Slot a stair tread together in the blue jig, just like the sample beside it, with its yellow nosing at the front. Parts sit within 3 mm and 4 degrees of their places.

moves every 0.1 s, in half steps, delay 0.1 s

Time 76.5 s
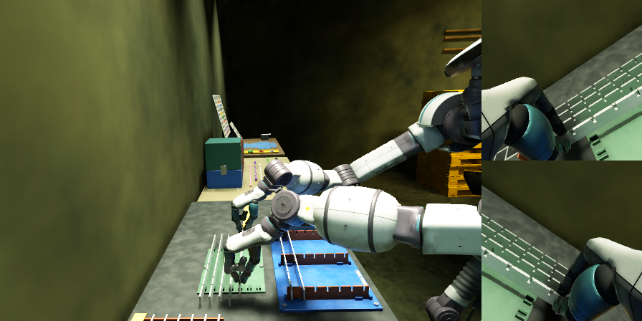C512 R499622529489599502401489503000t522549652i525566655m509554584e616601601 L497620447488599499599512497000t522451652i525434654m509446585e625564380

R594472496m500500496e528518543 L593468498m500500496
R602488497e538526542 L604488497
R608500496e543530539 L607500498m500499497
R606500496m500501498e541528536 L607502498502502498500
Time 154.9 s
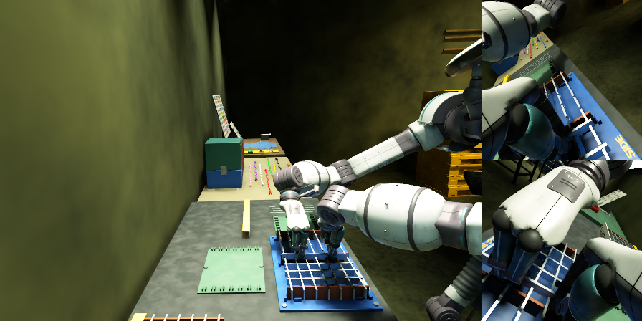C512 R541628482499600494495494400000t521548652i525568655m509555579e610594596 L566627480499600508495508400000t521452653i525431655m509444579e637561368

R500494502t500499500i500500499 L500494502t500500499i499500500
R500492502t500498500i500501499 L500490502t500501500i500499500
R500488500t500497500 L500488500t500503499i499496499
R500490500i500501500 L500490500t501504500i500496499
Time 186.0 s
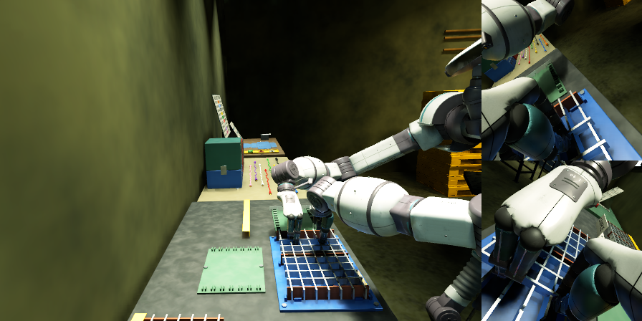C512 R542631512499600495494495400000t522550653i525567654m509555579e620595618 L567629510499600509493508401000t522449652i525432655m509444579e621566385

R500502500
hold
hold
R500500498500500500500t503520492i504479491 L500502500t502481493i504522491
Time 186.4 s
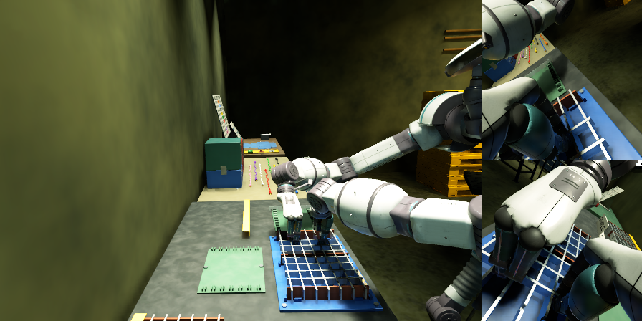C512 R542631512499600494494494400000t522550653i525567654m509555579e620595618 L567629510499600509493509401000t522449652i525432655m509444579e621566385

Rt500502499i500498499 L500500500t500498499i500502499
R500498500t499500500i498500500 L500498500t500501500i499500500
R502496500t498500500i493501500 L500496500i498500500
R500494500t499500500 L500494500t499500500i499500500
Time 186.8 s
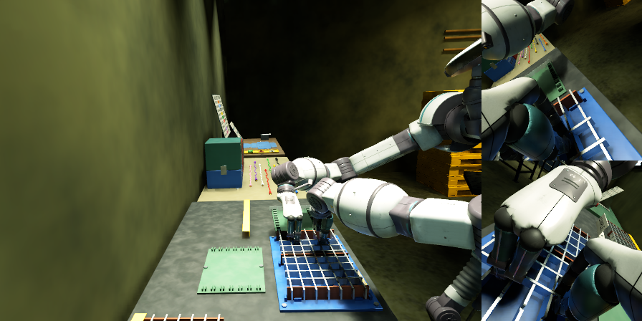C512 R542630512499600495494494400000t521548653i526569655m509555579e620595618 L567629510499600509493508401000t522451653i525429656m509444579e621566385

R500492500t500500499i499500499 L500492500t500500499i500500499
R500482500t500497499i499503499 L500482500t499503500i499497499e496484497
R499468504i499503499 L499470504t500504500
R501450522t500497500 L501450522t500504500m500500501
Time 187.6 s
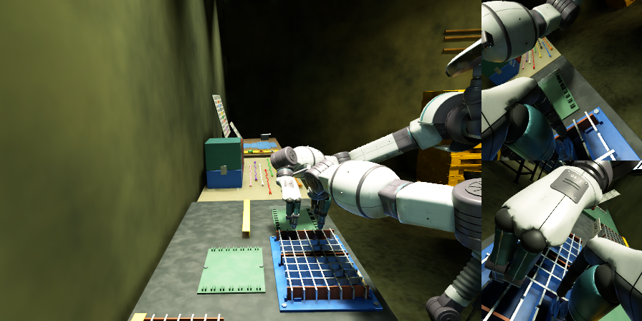C512 R542618527499600494494494400000t521543653i524573654m509554584e622590628 L567617525499600508494508401000t522456653i524426655m509445586e612561394

R500504611500498498500m500501505e537486562 L499502613m499499504e449504583
R500498609m500500503e538484556 L502500609m499500504e453502586
R502502607m499500504e539488552 L502502607500498502500m500500503e458504589
R500500607500498500500e537486550 L502498609e460502591
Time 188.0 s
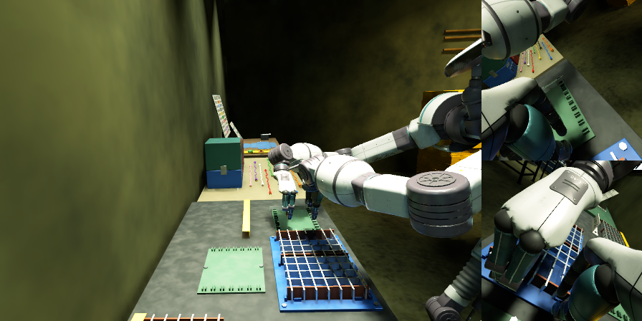C512 R542618551499600494495494400001t521543653i524574655m509554591e631587641 L567617549500600507494507400001t522457653i524426655m508446592e601561414

R500502609m500500502e536486546 L501500611e464502592
R500502611m500500501e536484544 L500502611502498500500e470502595
R500500609e535482540 L500500611e473502597
R502502609e531482537 L502500609e477502600
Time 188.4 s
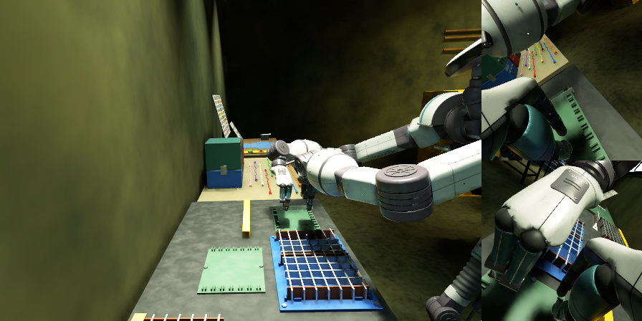C512 R542618575499600494496494400001t521543653i524574655m508554593e639584651 L567617573500600507495507400001t522457653i524426655m509446593e594562435

R502502607500498498500e529482533 L502502609e483500601
R500500609e526482530 L500500609502498502500
R500502609e522482528 L500500609
R500508609e521484523 L502508609
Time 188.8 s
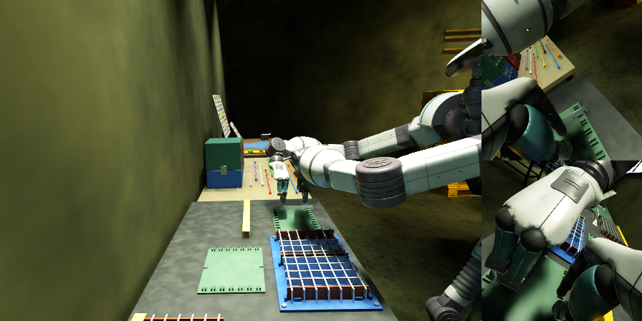C512 R543619599500600493497493400001t521543653i524574655m508555593e645580658 L567617597500600508496508400001t522457653i524426655m509446593e591562458

R499512601e518486517 L501514603
R501542577e513500508 L501542577500498502500
R501568545500498500500e508516499 L499568546
R499566518 L497568518
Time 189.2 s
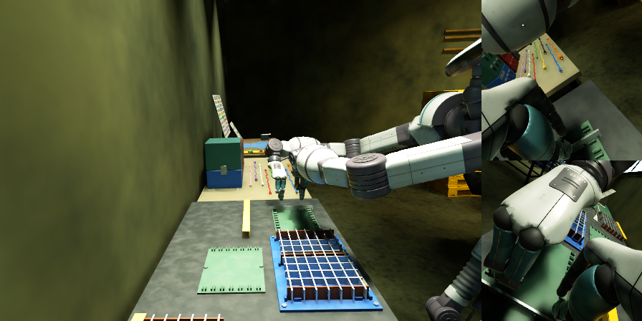C512 R543627616500600492497492400001t521543653i524574655m508555593e649580660 L568626614500600507496507400001t522457653i524426655m509445593e593565476

R498546502502500500500 L496548501
R499532496 L500534498
R502528498 L502528498
R502516502 L502516500
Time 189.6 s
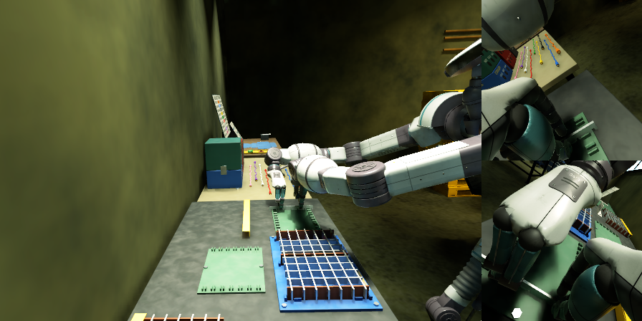C512 R543635616500600493497493400001t521543653i524574655m508555593e649583658 L567634615499600507497507400001t522457653i524426655m509445593e594570477

hold
hold
hold
hold
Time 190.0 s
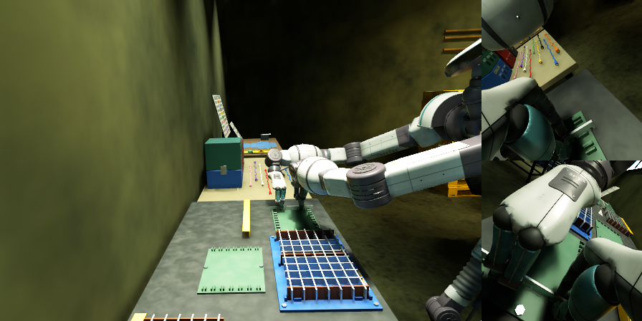C512 R543636617500600493497493400001t521543653i524574655m508555593e649583659 L567635615499600507497507400001t522457653i524426655m509445593e594571477

hold
R500500500t500504500i500496500 Lt500498500i500502500
Rt500506500i501494500 L500502500t500497500i500504500
Ri501494500
Rt500505500i501494500 Lt500497500i501504500
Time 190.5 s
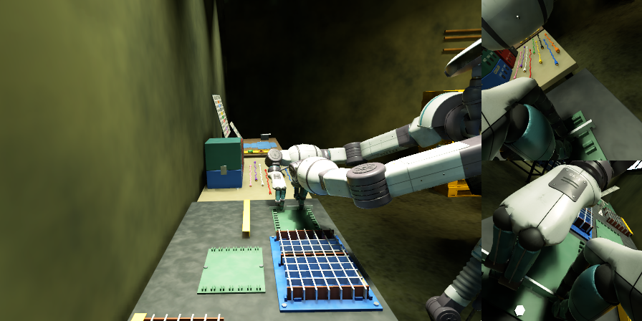C512 R543636617500600493497493400000t521546654i524570655m508555593e649583659 L567635615499600507497507400000t522455653i524429655m509445593e594571477

Rt501507498i501493498 Li501504500
Rt503521492i504479491m500500497 Lt499497500i500504500
Rt504533484i506467483m500499496 Lt500501500i500501500
R500498500t505536482i507464480 L498498500t501488496i502513495m500500498
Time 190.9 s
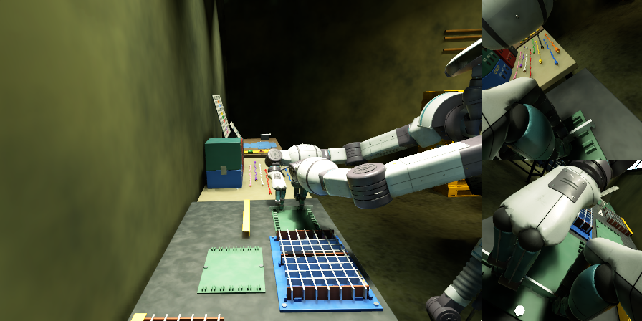C512 R543636617500600493497493400000t522549653i526567655m508555591e649583659 L567635615499600507497507400000t522454653i525432655m509445593e594571477

R500488498t504536482i506463480m500500496 L498490498t503474489i505526488m500501496
R500474498m500500496 L500474498t504464483i507534481
R501448496m500500496 L501448494t504466484i507533482m500500496
R502430486m500500496 L500430486t504466484i507533482m500500496e487460480
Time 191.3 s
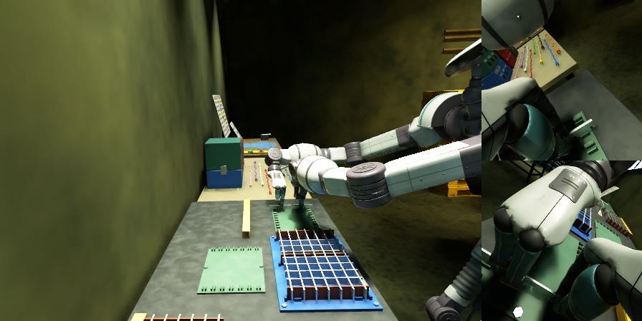C512 R543632616500600493497493400000t521550653i525567655m508554586e649582659 L567631614499600507497507400000t522452652i525434654m509446589e593568476

R501434452 L501434454m500500496e483460449
R500454417m501500496e483492491 L500452419500502500500m500500496e488474415
R500476395 L498476394m500500496e495490396
R498488391m500501497 L497490388e502496393
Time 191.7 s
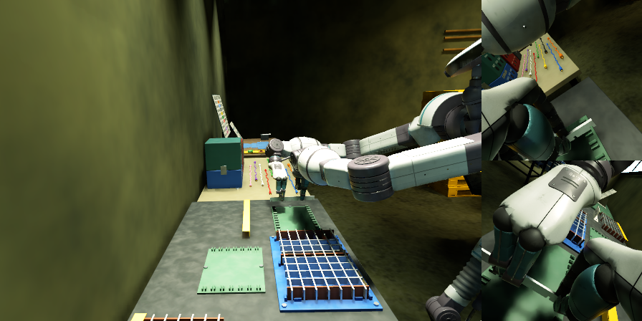C512 R543620604500600493497493400000t521550653i525567655m509554582e646580658 L567619603498600508496508400000t522452652i525434654m509446584e591562460

R500502389 L499502387m500500496e508502392
R500500391 L499502389e514502395
R500500391 L500500389e519500398
R502500389 L500502389m500498499e523500398
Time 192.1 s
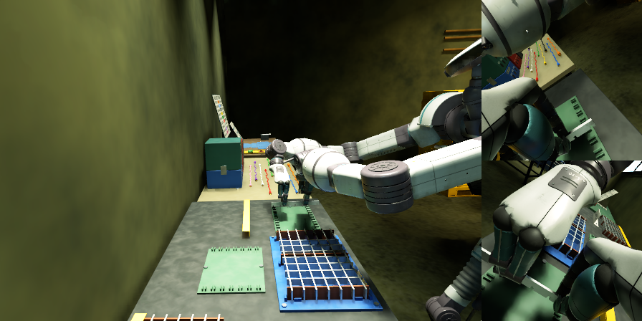C512 R543620580500600494497494400000t521550653i525567655m509555579e639584651 L567618578498600508496508400000t522452652i525434654m509446580e594562436

R501500387 L499500387e527498401
R500502389 L499502387e531498401
R500500391 L499500389e537498404
R500502391 L500502389e540498407
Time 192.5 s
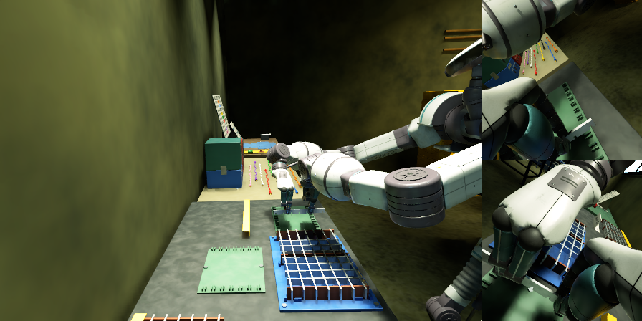C512 R543620556500600494497494400000t521550653i525567655m509555579e632587642 L567618554498600508496508400000t522452652i525434654m509444579e601562415

R500498389 L499500389e544494410
R500500391 L500502389498500498500e547496414
R499502399 L499502397e548496422
R501508411 L499508411e544498436
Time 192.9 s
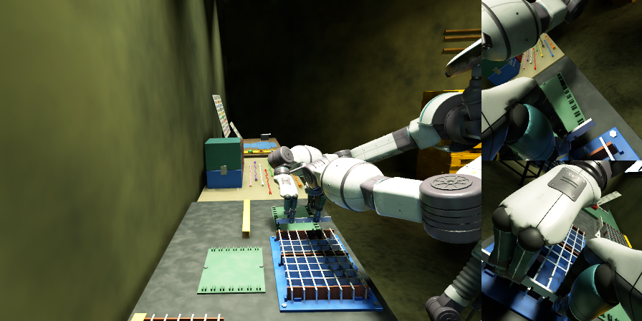C512 R542620532500600494497494400000t521550653i525567655m509555579e623590629 L567618530498600508497508400000t522452652i525434654m509444579e611561396

R500514443 L500516443
R499520478 L499522478
R500518498 L500518498
hold
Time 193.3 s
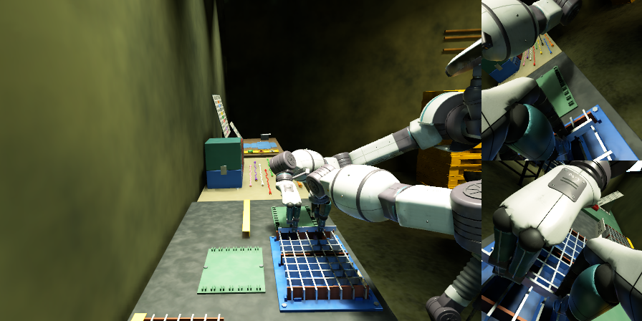C512 R543623521500600494497494400000t521550653i525567655m509555579e621592624 L567622520499600508497508400000t522452652i525434654m509444579e615563391

hold
hold
L500500498
hold
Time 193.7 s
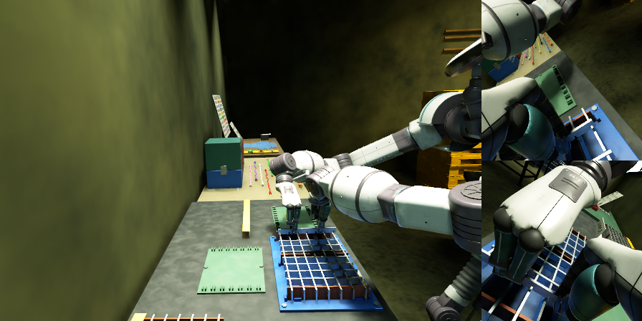C512 R543624522500600493497493400000t521550653i525567655m509555579e621592624 L567622520499600508497508400000t522452652i525434654m509444579e615562391

L500502502500502502500
R499504504500500502500 L500504502498504502500
R499506504 L500506500
R500510502 L500508500
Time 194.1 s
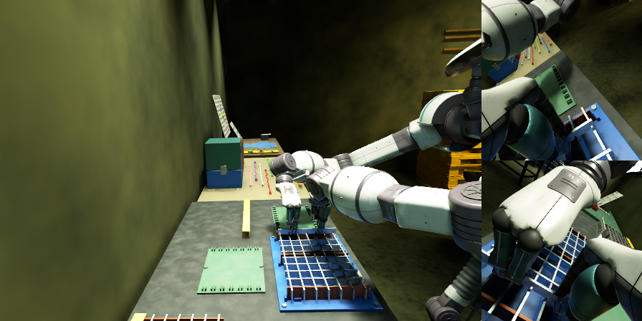C512 R542624522499600493497493400000t521550653i525567655m509555579e622592625 L567623520498600507495507400000t522451652i525434654m509444579e615563391

R500510500 L500512500
R500512500 L500512500
R500510500 L498510500
R500510500t506536483m500501499 L500510500
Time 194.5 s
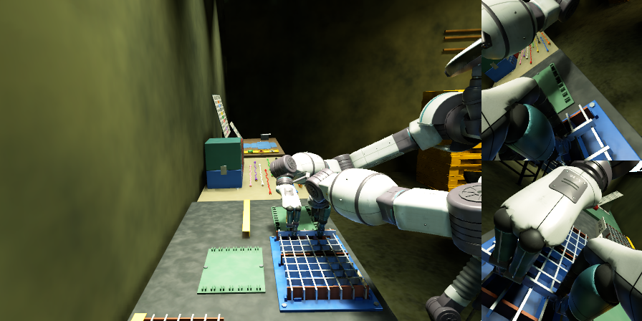C512 R542627522499600493497493400000t521550653i525567655m509555579e623593625 L567625520498600507495507400000t522451652i525434654m509444579e615564392

R500510500 L500512500
R500512500 L500512500
R500514500 L500512500
R500512500 L500510500
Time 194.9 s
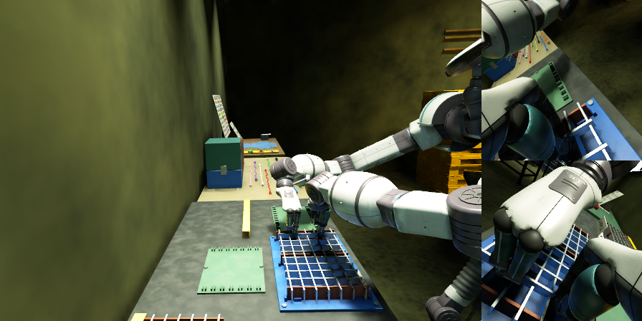C512 R542629522499600493497493400000t521550653i525567655m509556579e623594624 L567628520498600507495507400000t522451652i525434654m509444579e615565392

R500510500 L500510500
hold
hold
hold
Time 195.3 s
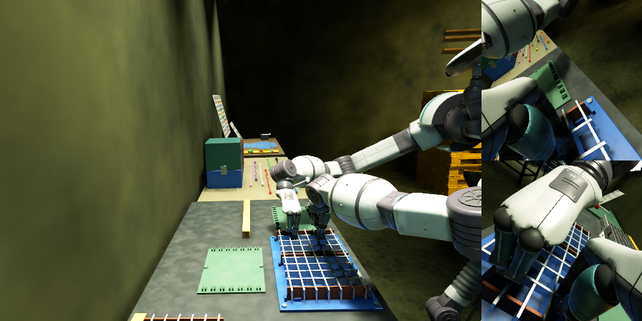C512 R542631522499600493497493400000t521550653i525567655m509556579e623595624 L567629520498600507495507400000t522451652i525434654m509444579e615566392

Rt506534484i507465482 Lt504467485i506531484
R500500500500502500500t502517494i503482493 L500502500500500500500t502484494i503516494
Rt500499500i500499500 L500500500t500501500i500501500
R500498500i500501500 L500498500i499500500
R500496500 L500496500t500501500i500500499
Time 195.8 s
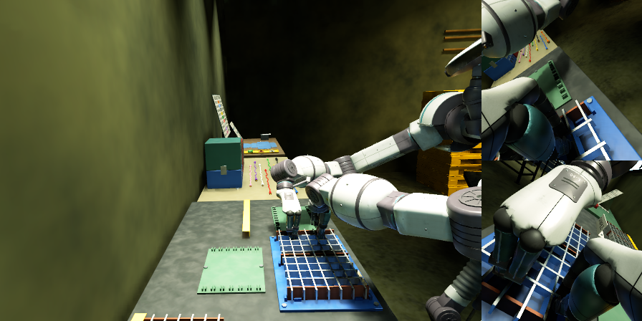C512 R543630522499600493496493400000t521547653i524568656m509556579e624595624 L567629520498600507496507400000t522453652i525432655m509444579e616566392

R498494500t500500499i500500499 Li500500499
R498492500t500499499i500501499 L500492500t500501499i500499499
R500480500t500495499i499505499m500500501 L500480500t500505500i499495500m500500501e496484497
R500466502t501491500i499510499m500498505 L498466500500498500500t500511500i499489500m500502505e494478497
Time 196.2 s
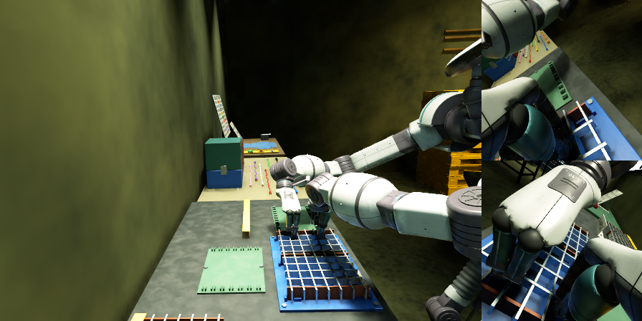C512 R542628522499600493496493400000t521546652i524570654m509556579e623594625 L567627520498600507495507400000t522455652i525430654m509444579e615564391

R493448517502508500500t501488501i499512500m500496507 L485450506500492500500t500513501i498486500m500504507e492472501
R485442532502518498500t500488501i498511501m500499506 L472442512498482498500t499512501i498487501m500500506
R474460551503526496500t500491501i499509501m500500504 L459460518496474497500t500507501m500500504
R470492564503532494500m500500503 L450490521496466497500m500500503
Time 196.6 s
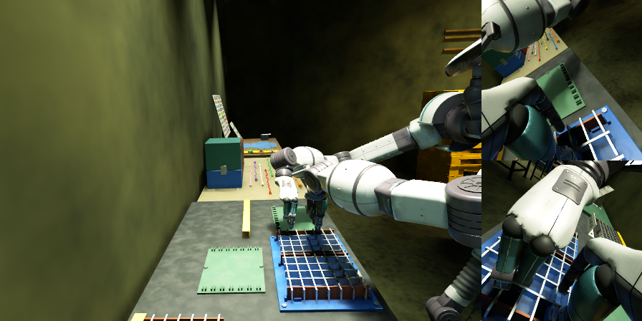C512 R539618528499600495484495401016t521532653i523584655m509554586e623589629 L562616522499600506508506400018t521469653i522415655m509446586e612558393

R466502568503536496500m500500503 L446502522496464497500i500499500m500500503
R464500567502536498500t500499500m500500503 L444500522498464498500m500500503
R466500566503536496500m500500503 L444500522498462498500m500500503e477486529
R468500566505536497500m500500503 L446500520496462497500m500500503
